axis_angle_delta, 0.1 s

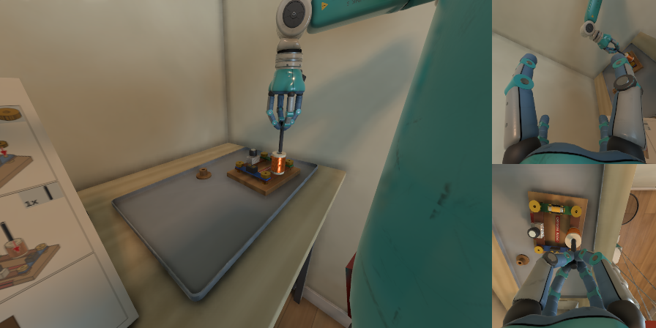R 329 -472 172, 1 -2 -100, -71 70 -2, 4, tips 0 -8 123, 7 0 123, 0 10 123, -11 0 123. L 339 -20 424, 28 -96 -7, -92 -25 -29, 126, tips 0 73 123, 73 0 123, 0 -73 123, -73 0 123. Base. Head -51 24. Camera 134 -72 253, 57 -71 -41, -78 -62 0

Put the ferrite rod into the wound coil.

right position: 0.1 0.0 -0.5; gripper: 0.0; thumb: 0.0 1.2 -0.7; index: -1.5 0.0 -0.9; middle: -0.1 -1.7 -1.0; ring: 1.5 0.0 -0.9
left position: 0.0 0.0 0.0
base: 0.0 0.0 0.0
head: 0.1 -0.1
